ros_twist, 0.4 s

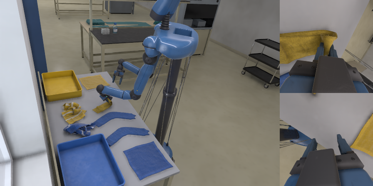R 458 -175 926, 5 42 -90, 99 -12 0, 70. L 439 103 879, -17 -52 -84, -53 -67 52, 21. Base. Camera -136 1656 2045, 15 -83 -54, -96 -24 11

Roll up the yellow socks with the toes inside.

right_twist: {linear: {x: 0.000, y: 0.000, z: 0.000}, angular: {x: 0.00, y: 0.00, z: 0.00}}
right_gripper: {position: 0.070}
left_twist: {linear: {x: 0.010, y: 0.018, z: 0.005}, angular: {x: -0.45, y: 0.32, z: 0.21}}
left_gripper: {position: 0.020}
cmd_vel: {linear: {x: 0.000, y: 0.000}, angular: {z: 0.000}}
